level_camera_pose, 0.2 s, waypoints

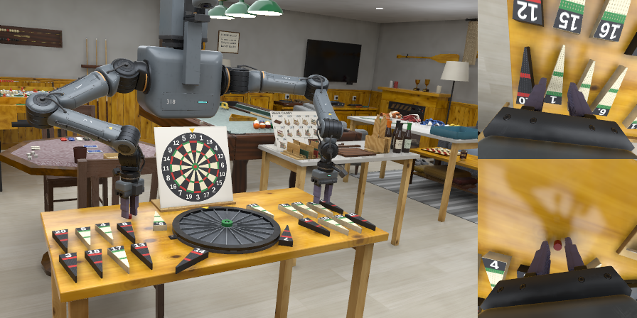R -349 565 1453, -1 100 0, 53 1 85, 31. L 372 533 1661, 0 100 0, -88 0 -48, 43. Base. Camera 586, 2 23 97, 100 -7 0
R413641613499600500553501585031 L593633665500600500412500452043 B500500500

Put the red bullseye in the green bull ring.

R413642613500600500553501585031
